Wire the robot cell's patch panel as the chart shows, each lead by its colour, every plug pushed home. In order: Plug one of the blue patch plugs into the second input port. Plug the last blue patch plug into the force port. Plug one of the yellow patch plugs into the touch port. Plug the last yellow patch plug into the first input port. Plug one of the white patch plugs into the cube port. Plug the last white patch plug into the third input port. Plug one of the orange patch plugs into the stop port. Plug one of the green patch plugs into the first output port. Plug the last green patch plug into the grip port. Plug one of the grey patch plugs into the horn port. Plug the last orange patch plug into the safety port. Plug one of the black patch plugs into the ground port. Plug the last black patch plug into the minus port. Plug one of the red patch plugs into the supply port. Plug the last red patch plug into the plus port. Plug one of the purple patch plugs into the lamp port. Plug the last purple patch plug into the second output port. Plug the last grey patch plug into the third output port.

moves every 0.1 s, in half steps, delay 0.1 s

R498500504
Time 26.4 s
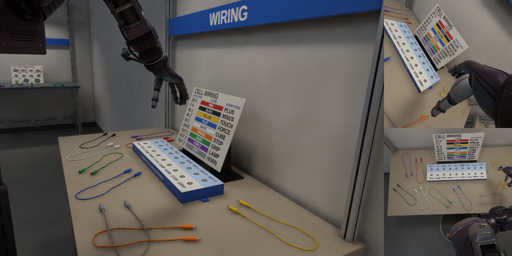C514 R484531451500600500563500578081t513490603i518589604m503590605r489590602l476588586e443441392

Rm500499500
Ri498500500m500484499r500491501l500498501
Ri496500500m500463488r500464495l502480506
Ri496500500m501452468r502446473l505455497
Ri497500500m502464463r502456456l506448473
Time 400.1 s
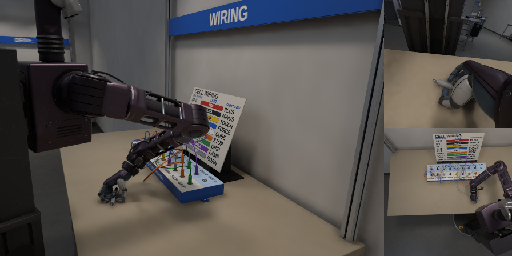C514 R438618460506586449401500488012t515522590i514556591m506537562r491534556l482533550e503545457

Ri500501501
Rt499500501
hold
Rt499505501i500496501
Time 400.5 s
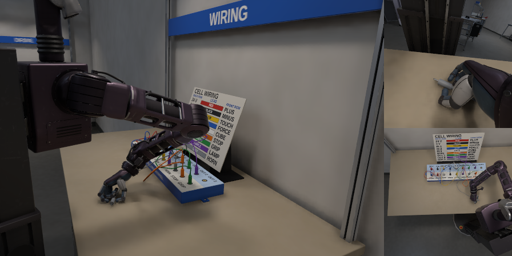C514 R438618460506586449401500488012t515522590i515556591m506537562r491534556l482533550e503545457

hold
hold
Rt499503500i500496501
Ri500496501
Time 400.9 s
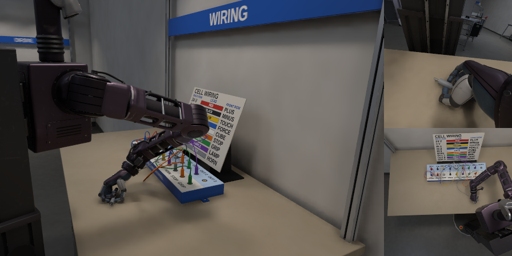C514 R438618460506586449401500488006t516526591i515553591m506537562r491534556l482533550e503545457

Rt498497500i500495501
R500506500500500500500i501495500
R500504500t499499500i500499500
R503494499t500506498i501495497m500500499r500500499l500500499
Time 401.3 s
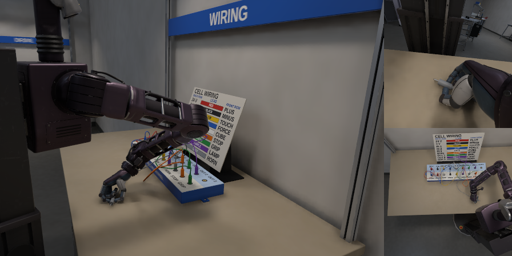C514 R438618460506586449401500488005t515525590i516548591m506537562r491534556l482533550e503545457

R503480499t501514494i502490493m500500497r500500497l500500498
R500460500t502517492i503486491l501500498
R497448501t501511495i502490495m500500497l501501498
R497444501t500507497i501493497m500500497r500500498l501501498
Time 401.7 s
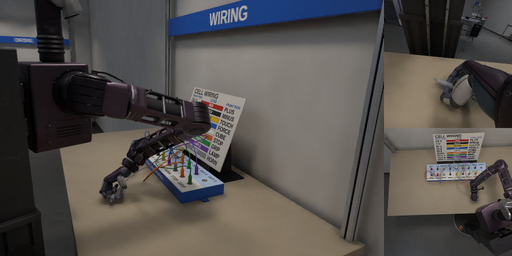C514 R438612460506586449401500489002t515528589i516548590m506537559r491534553l482533548e505541457

R497450501r500500498
R497468501m500500497r500500498l500500498
Rt501508497r500500498l500500498
hold
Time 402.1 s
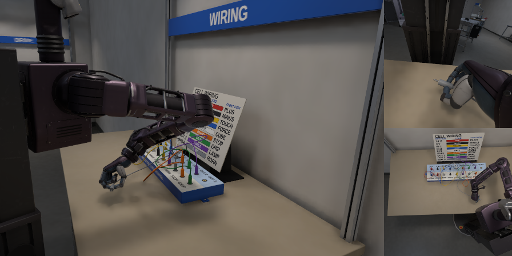C514 R438606460506586449401500488003t514527590i516548591m506537555r492534551l482534545e506537456

Rm500500498r500500498l500500498
hold
hold
Rm500501499r500501498l500501499
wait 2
R515464505504502500500
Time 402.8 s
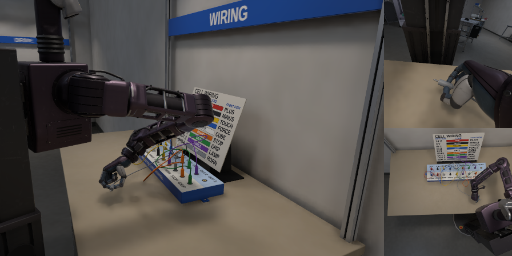C514 R438606460506586449401500488003t514527590i516548591m506538553r492534548l482535543e506537456

R534428512510504503500
R550402520519506503500
R555402520523506503500t502510495i502491496r500501499
R561404526529506501500t502512494i502490494
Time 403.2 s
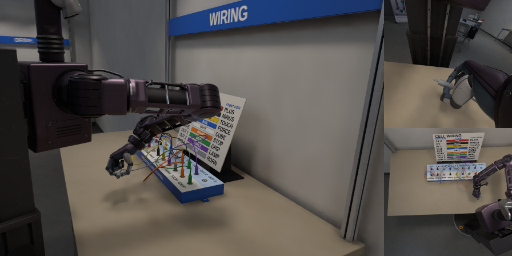C514 R446591463503591458400500492003t514528590i516548591m506538553r492535547l482535543e513525447

R564412529533506501500t502514493i502488493
R568426534540506500500t502515492i501487491r500501500
R569440532545506500500t503517491i501485490
R573454529547506499500t504517490
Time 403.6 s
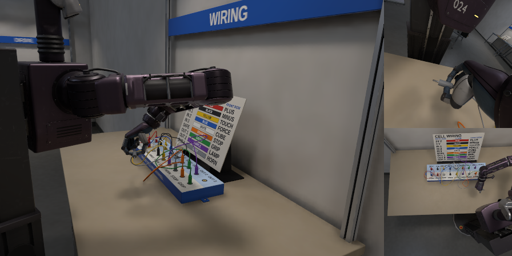C514 R459576470501598482400501496002t514528590i516547591m506538553r492536547l482535543e517515429

R575462524549506500500t504518490i503483490
R579470517549506500500
R582472509547506499500
R589474504547506501500t503517490i503485490
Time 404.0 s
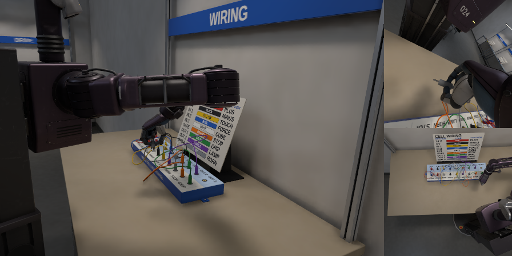C514 R474570474501599514400501500002t514528590i516547591m506538553r492536547l482535543e518516410

R593474501545506500500t503514492i503487492m500500499
R598480501542504501500t503513493i503488493
R598486504540504500500t503511495i502491495
R597496512540502500500t502510495
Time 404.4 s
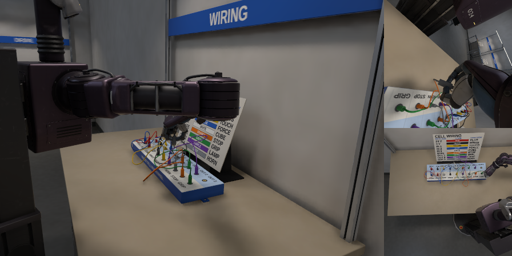C514 R493566475501591541400499504002t515528590i516547591m506538552r492536547l482535543e515519394

R592504521538500499500
R587512532539498497500t501509496i499491495
R582522538539498497500t502511495i499490493
R572536540542498496500t503513494i500488492e507522521
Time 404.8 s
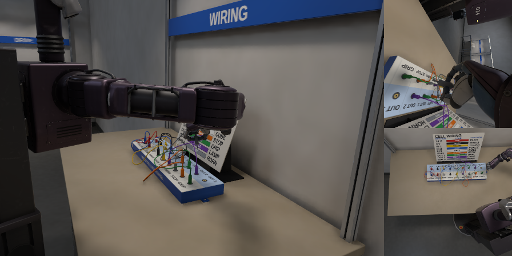C514 R510567481501578563400499503002t515528590i515547592m506538552r492536547l482535543e515523393

R561550539542498496500t503515492i503487491e505532522
R540566533540498495500t503517491i503486490e503544521
R519580525538500496500t503518490i504484489e499552515
R497588514530502497500t503519489i504483488
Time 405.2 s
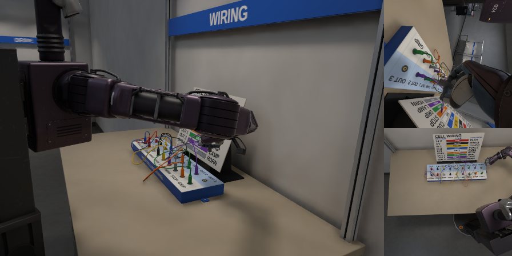C514 R519578488501559581400500501002t515528590i516547591m506538552r492536547l482535543e515531398

R485584504523504498500
R477570497516502499500
R476554495512502499500t502514493i503487492
R484530497t501509496i502491495r500501499l500500499
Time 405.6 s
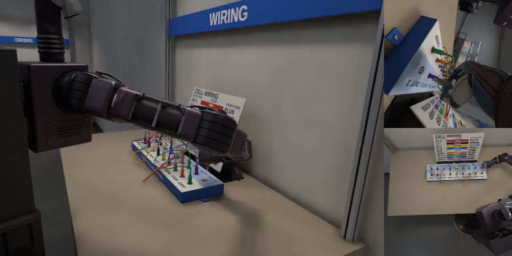C514 R516592488502548588400500503002t515528590i515547591m506538552r492536547l482535543e514539398

R490512497t501508497i501492496
hold
hold
hold
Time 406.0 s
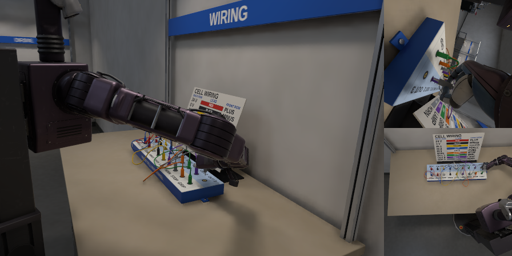C514 R515593488503547588400500503003t515528591i515548592m506538552r492537546l481535542e514540397

hold
hold
R499498502
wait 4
R496510500
R496522500
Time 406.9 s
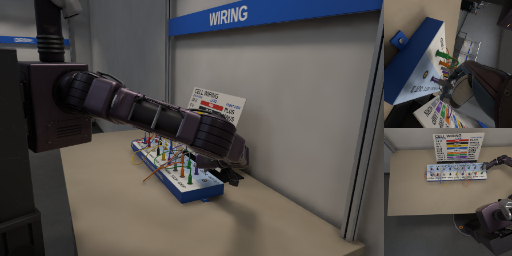C514 R516593488503547588400500503003t515528591i515548592m506538552r492537546l481535542e514540397

R496520500
hold
R497500501
R497500501
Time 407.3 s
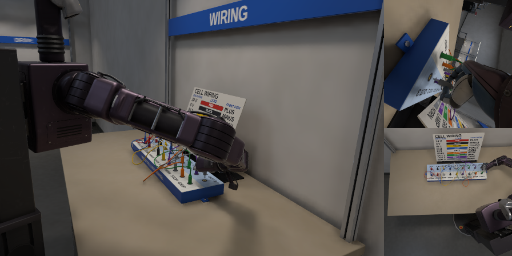C514 R515596488503547588400500503003t515528591i515548592m506538552r492537546l481535542e514541398

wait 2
R498504499
R498508499
R497510501
R497510501
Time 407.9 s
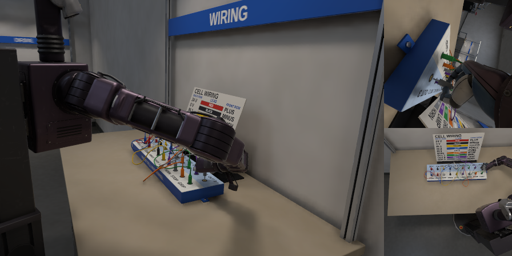C514 R515598488503547588400500503003t515528591i515548592m506538552r492537546l481535542e514542399

R497508501
hold
R497504501
R497504501
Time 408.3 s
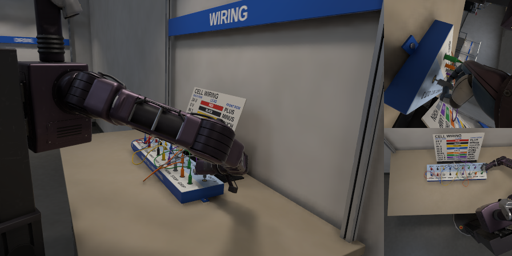C514 R515599488503547588400500503003t515528591i515548592m506538552r492537546l481535542e513543399

hold
hold
Rt501511495i502490494r500499501l500500501
Rt502513493i503488492m500500501
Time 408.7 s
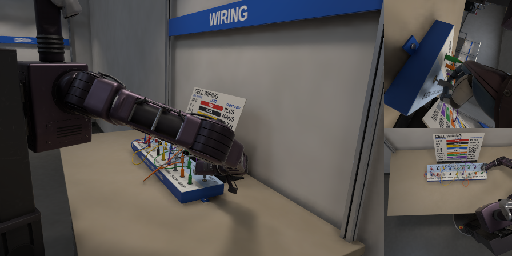C514 R515599488503547588400500503003t515528590i515548592m506538552r492537546l481535542e513543399

Rt502515492i503486491
Rt503516491i504485489
Rt502512495i502489493r499501499
Rt502508497i502492496m500500499
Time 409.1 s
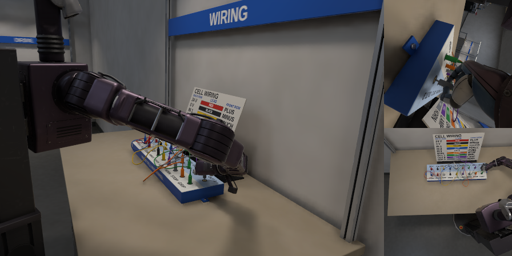C514 R515599488503547588400500503002t515528590i516547591m506538553r492536547l481535543e513543399

hold
R500502500t502512494i501489493
R502506496t502514493i501487491
R502510496t502516492i502486490m500500501
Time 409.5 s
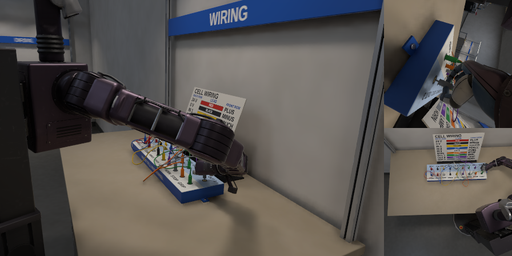C514 R515600488503547588400500503002t515528590i515547591m506538552r491537546l481535543e513543399

R499514497t503517491i504485490
R499516502t503519489i504483488
R499516502
R500518500
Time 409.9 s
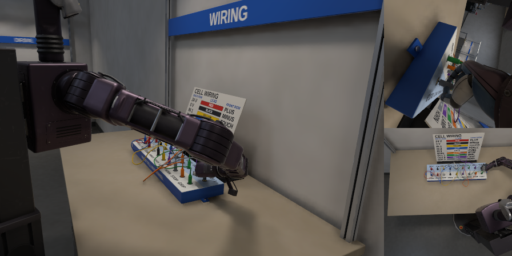C514 R515601488503547588400500503002t514529590i516547591m506538553r491537546l481535543e513544400

R500522500t504518490
R500522500
hold
hold
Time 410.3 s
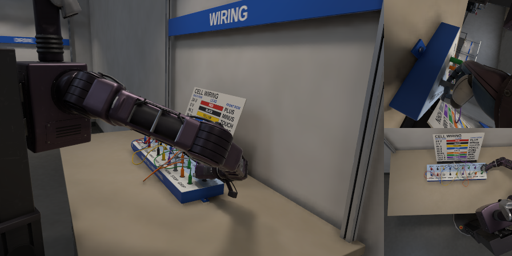C514 R515603488503547588400500503002t513529589i516547591m506538553r491537546l481535543e513545400

hold
R500514500500500500500
hold
hold
R500504500
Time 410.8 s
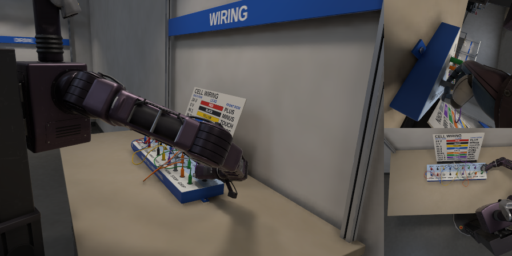C514 R515603488503546589400499503002t513529589i516548591m506538553r491537546l481535543e513545400

R499496497
R499492497
Rt503514493i503487492
Rt500505498i501495498
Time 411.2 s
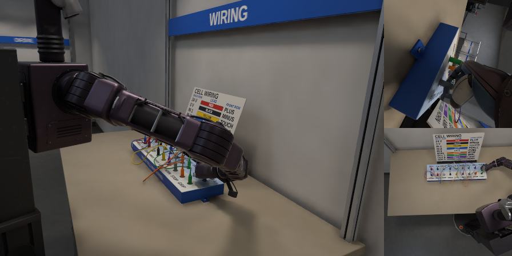C514 R515602487503547588400500503002t514529590i515548591m506538553r491537546l481535543e513544399

R499496497t499499500i500501500
R498488486t499497500i500503500
R497474470t499495500i500504499
R495454460t499493500i499508499m500499504r500500503l501498502
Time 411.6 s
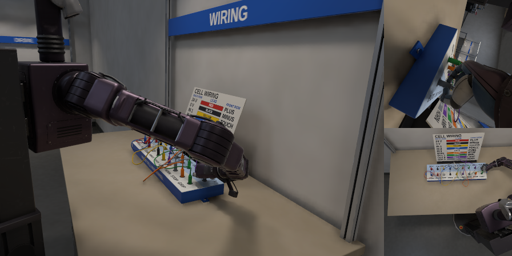C514 R515600485503547588400500503006t513526590i515551591m506538553r491537546l481535543e513543397

R494438457t500496500i499507500m500500505r500499504l500499502
R496426462m500500505r500498506l501499505
R496424467t501500500m499500505r500499503l501499504
R497448479r501498504l501500502
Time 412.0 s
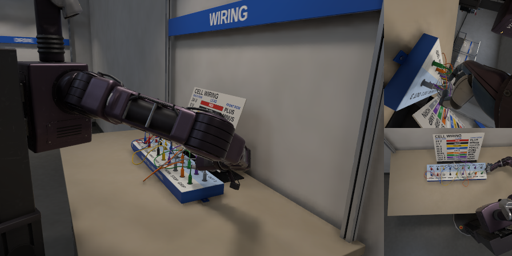C514 R515587477503547588400500503014t513521590i514557591m506537559r491535552l482533547e511535387

R497476492m500499503l500500501
Rr500499503l500500501
Rm500500501
Rm500500501l500500501
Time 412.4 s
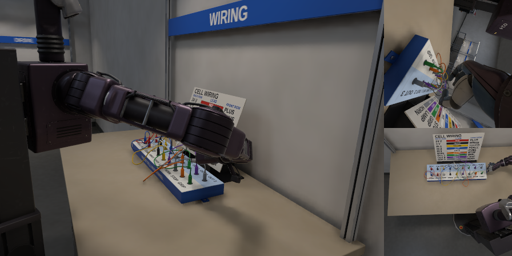C514 R515584476503547588400500503013t514521590i514557591m505537562r492534555l482533549e511534385

Rl500500501
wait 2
R488466496t499490500i498512500l501500501
R477428489t499486503i498515503
R464400482
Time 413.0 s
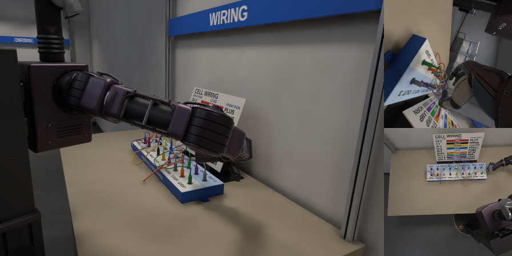C514 R513579475503547588400500503025t513514591i513567592m505537562r491534555l482533550e510531382

R452398476t499493502
R437424469
R425452463
R426478464
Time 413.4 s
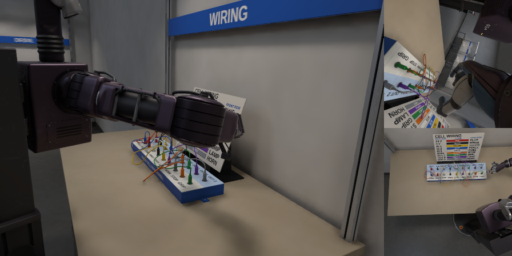C514 R503564469503547588400500504035t512507593i512572594m505537562r491534556l482533550e504524372

R439490470
R463498484
hold
hold
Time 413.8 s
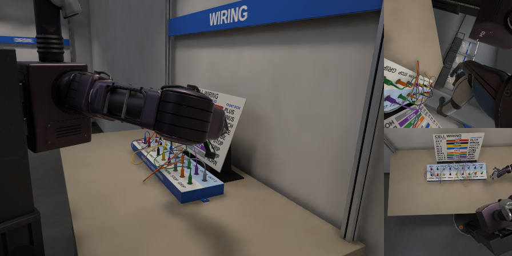C514 R494563465503547588400500503035t512507593i512572594m505537562r491534556l482533550e500522367

hold
R499500502
hold
R499502502
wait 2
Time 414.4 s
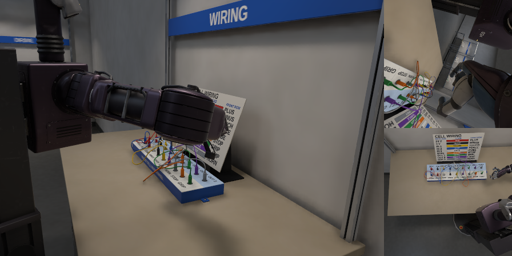C514 R495563465503547588400500503035t512507593i512572594m505537562r491534556l482533550e500522367

hold
hold
hold
hold
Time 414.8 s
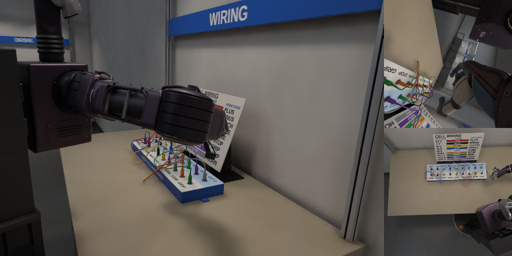C514 R495563465503547588400500503035t512507593i512572594m505537562r491534556l482533550e500522367

hold
hold
hold
hold
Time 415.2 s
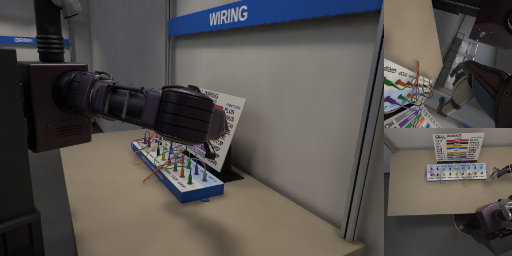C514 R495563465503547588400500503035t512507593i512572594m505537562r491534556l482533550e500522367

done
